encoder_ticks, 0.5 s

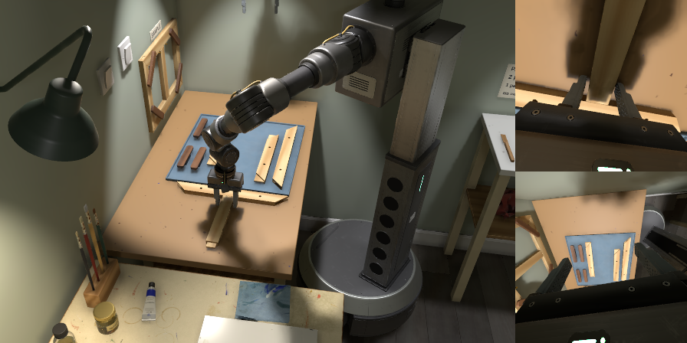R joints 132 -17 -133 60 -61 62 -140, 571 31 452, 0 0 -100, -79 -61 0, 110. L joints 72 86 -119 105 -45 -12 42, 271 577 17, 0 0 -100, 88 47 0, 50. Torso joints 815. Base. Camera -616 1512 1163, 49 -61 -62, -78 -63 1
3552,1853,540,2725,1358,2750,451,110,2871,3026,697,3238,1539,1915,2526,50,815,0,0,2048

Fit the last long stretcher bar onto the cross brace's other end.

3551,1851,537,2722,1359,2752,450,110,2927,3060,774,3375,1385,1879,2632,50,815,0,0,2048
